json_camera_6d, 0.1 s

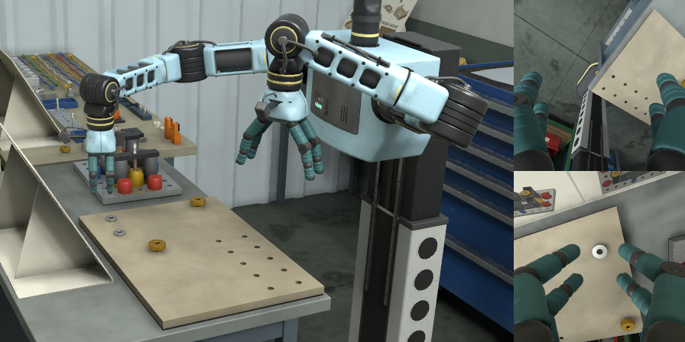R -355 28 1952, -5 94 34, -19 -35 92, 38, tips 18 -27 131, 19 27 131, -19 28 131, -19 -27 131. L 39 -16 1484, -5 94 35, -88 -20 42, 112, tips 19 66 131, 19 -66 131, -19 -66 131, -19 66 131. Base. Camera 831, 5 -94 -35
{"right": {"position": [-0.355, 0.028, 1.952], "rotation": [-0.980, 0.024, -0.197, -0.192, -0.346, 0.918], "gripper": 0.038, "thumb": [0.018, -0.027, 0.131], "index": [0.019, 0.027, 0.131], "middle": [-0.019, 0.028, 0.131], "ring": [-0.019, -0.027, 0.131]}, "left": {"position": [0.039, -0.016, 1.484], "rotation": [-0.466, 0.286, -0.837, -0.883, -0.202, 0.423], "gripper": 0.112, "thumb": [0.019, 0.066, 0.131], "index": [0.019, -0.066, 0.131], "middle": [-0.019, -0.066, 0.131], "ring": [-0.019, 0.066, 0.131]}, "base": [0.000, 0.000, 0.000]}

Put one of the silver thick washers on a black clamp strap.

{"right": {"position": [-0.356, 0.050, 1.958], "rotation": [-0.980, 0.024, -0.196, -0.192, -0.345, 0.919], "gripper": 0.038, "thumb": [0.018, -0.026, 0.131], "index": [0.019, 0.028, 0.131], "middle": [-0.019, 0.028, 0.131], "ring": [-0.019, -0.027, 0.131]}, "left": {"position": [0.039, -0.016, 1.485], "rotation": [-0.466, 0.286, -0.837, -0.883, -0.202, 0.423], "gripper": 0.112, "thumb": [0.019, 0.066, 0.131], "index": [0.019, -0.066, 0.131], "middle": [-0.019, -0.066, 0.131], "ring": [-0.019, 0.066, 0.131]}, "base": [0.000, 0.000, 0.000]}
